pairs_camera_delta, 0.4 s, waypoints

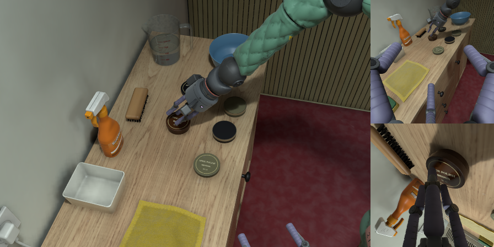R -28 -26 1172, -63 46 63, 77 41 48, 32. L 145 219 735, -30 -64 70, 88 -47 -6, 102. Camera 1754, -6 -62 -78

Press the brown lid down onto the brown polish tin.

R: position x=+1 y=+4 z=+5 rotation rx=+0.1 ry=+0.0 rz=+0.1 | L: position x=+0 y=+0 z=+0 rotation rx=+0.0 ry=+0.0 rz=+0.0
